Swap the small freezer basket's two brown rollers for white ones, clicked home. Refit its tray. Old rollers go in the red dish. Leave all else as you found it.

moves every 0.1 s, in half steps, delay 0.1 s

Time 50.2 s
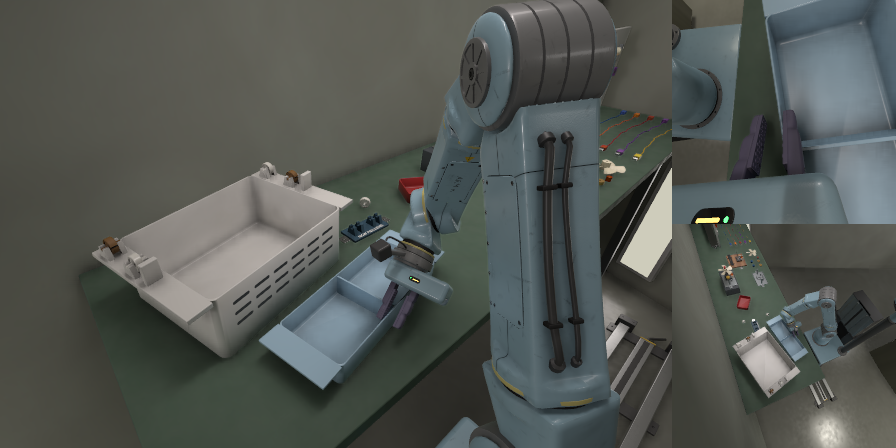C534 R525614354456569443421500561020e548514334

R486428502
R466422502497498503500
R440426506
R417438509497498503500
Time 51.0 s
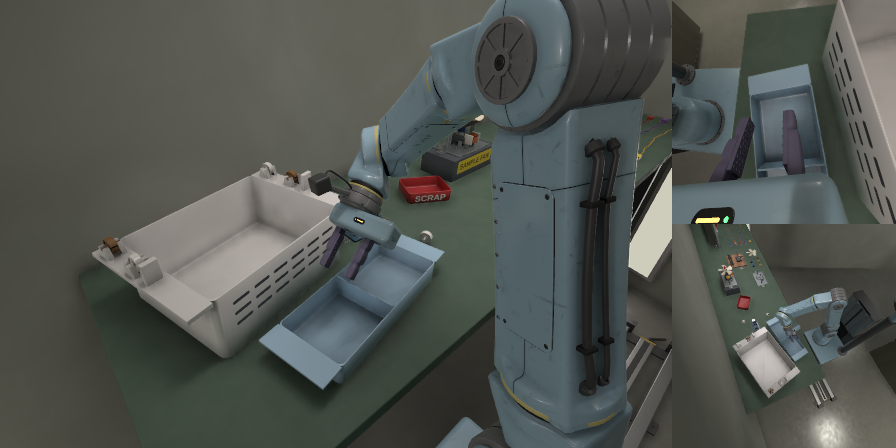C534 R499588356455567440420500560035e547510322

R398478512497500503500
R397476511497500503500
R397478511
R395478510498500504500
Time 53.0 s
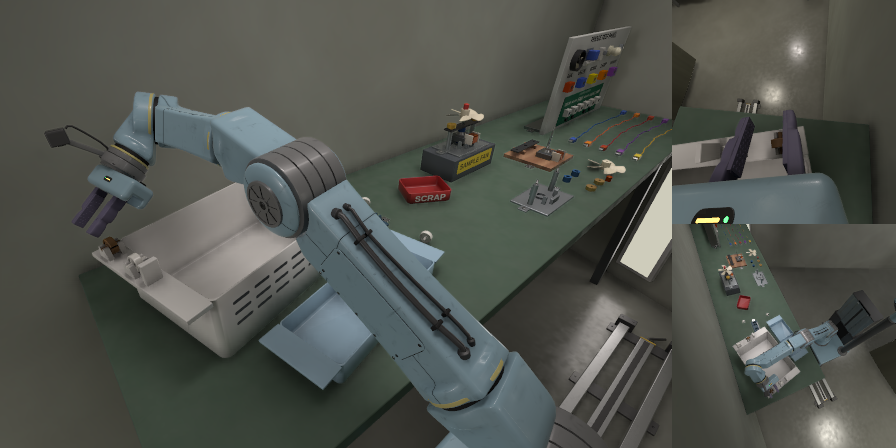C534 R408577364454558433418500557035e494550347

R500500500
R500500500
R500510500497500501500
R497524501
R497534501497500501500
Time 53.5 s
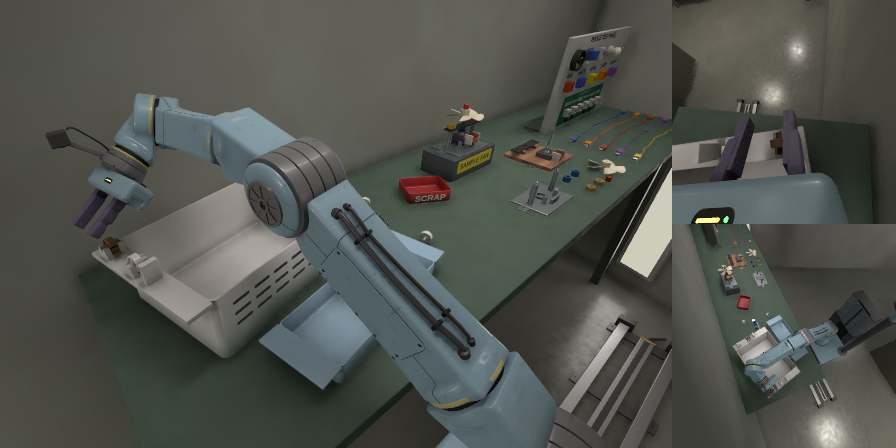C534 R408578364453557432418500557035e494550347

R498540499
R501540498
R500534500
R500520500
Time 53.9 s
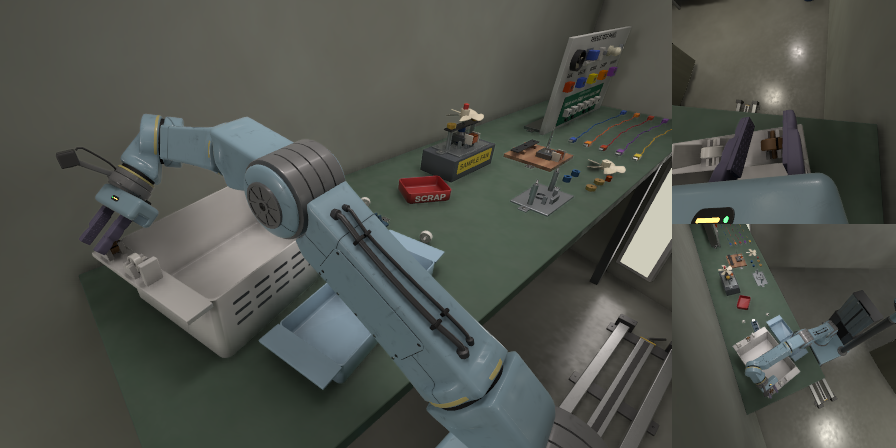C534 R407586364453556432418500557035e494551347

R500510500
hold
hold
R503506499
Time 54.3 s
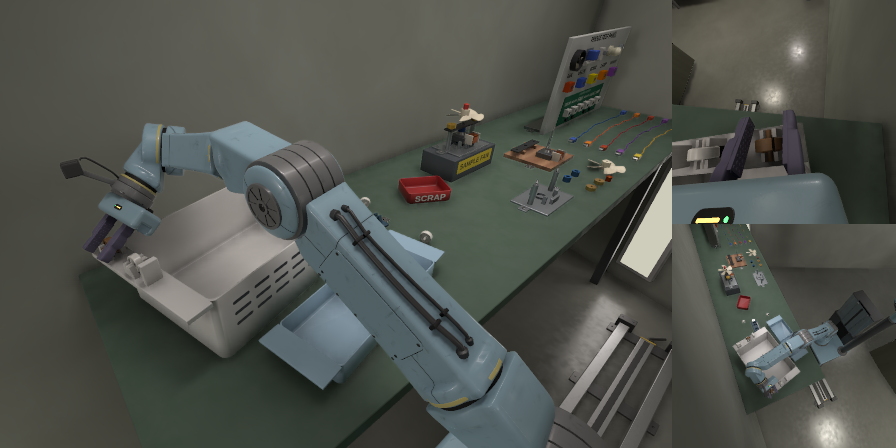C534 R407589364453556432418500557035e494551347

R503512497500500500465
R503510497
hold
hold
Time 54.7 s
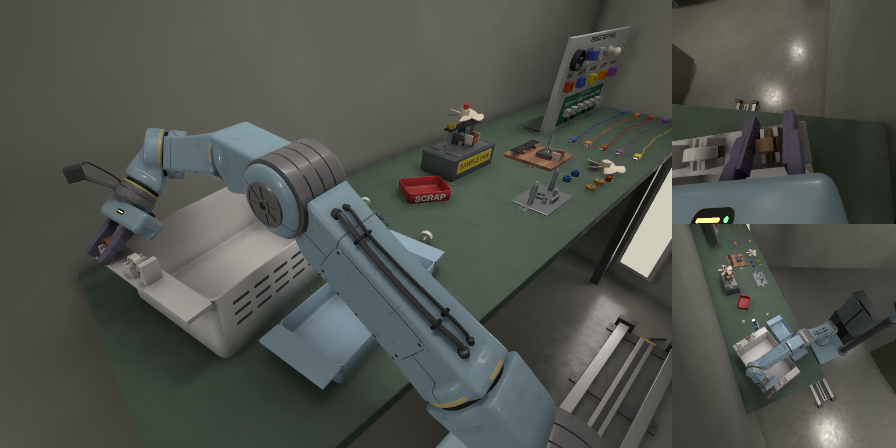C534 R408590363453556432418500557028e494551347

hold
hold
hold
hold
R499500502503500497500
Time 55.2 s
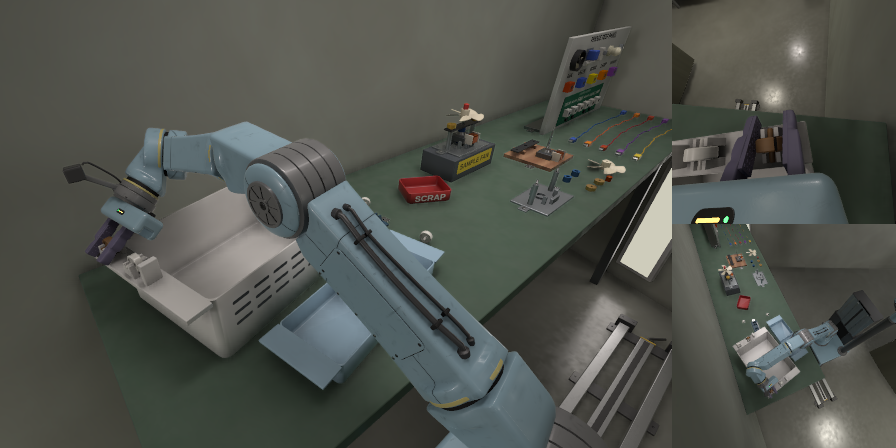C534 R408590363453556432418500557027e494551347

R499498502509500495500
R501498503511500494500
R502496501513500490500
R502496501513500490500
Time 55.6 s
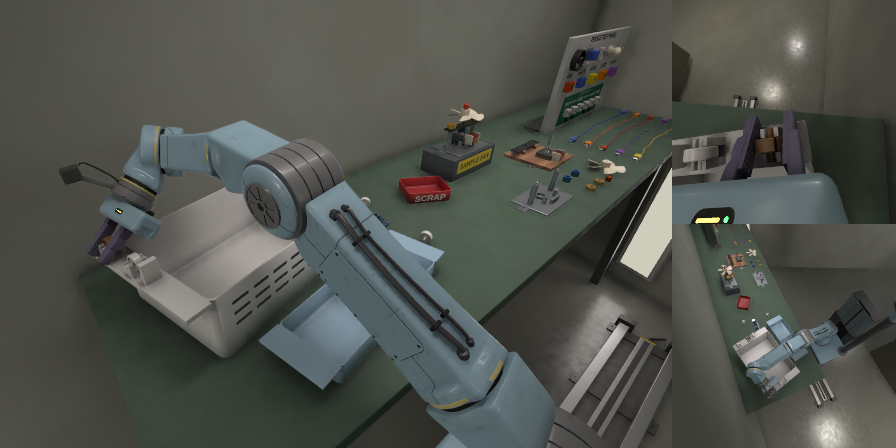C534 R408590364455560434418500557027e494550346

R502496501510500491500
R500492500503500497500
R500486500497500503500
R500482500493500506500
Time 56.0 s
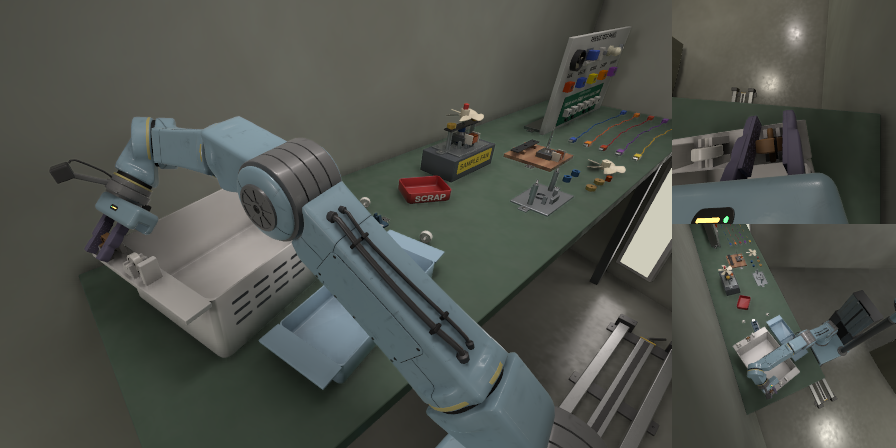C534 R408589364457565438418500557027e493550344

R500484500493500506500
hold
hold
R498500499
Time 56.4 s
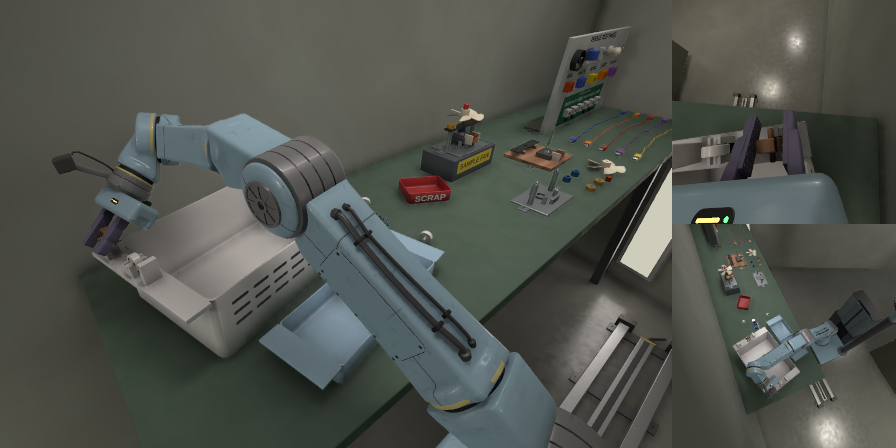C534 R408586364455562435418499557027e494549345

hold
R500496500
R500482500
R504464502500502500500
R516450514501510498500
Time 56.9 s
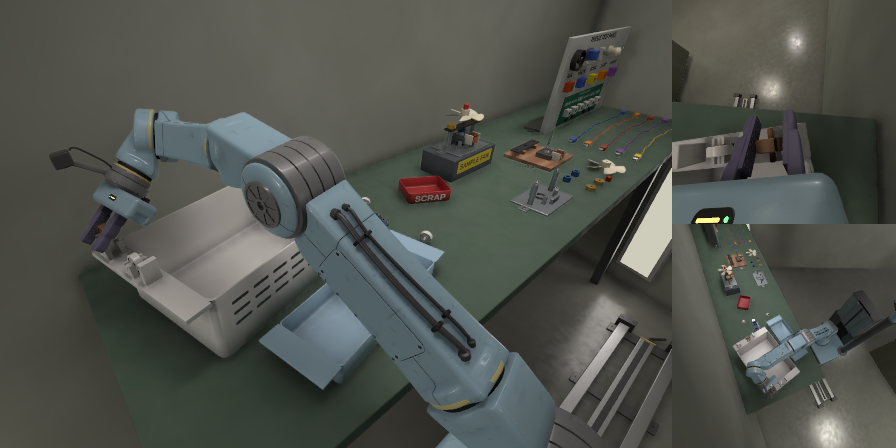C534 R408583364455562435418500557027e494549345

R534444528499518497500
R559458544499522497500
R581476560500524496500
R591490566500524496500
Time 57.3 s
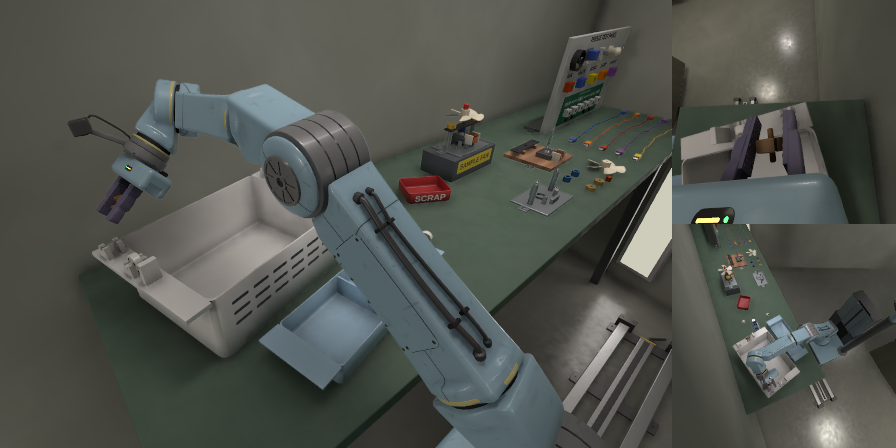C534 R417574371448563442426501567027e501542344

R591498566502522496500
R587500565502520496500
R589500566500522496500
R589502566500522496500
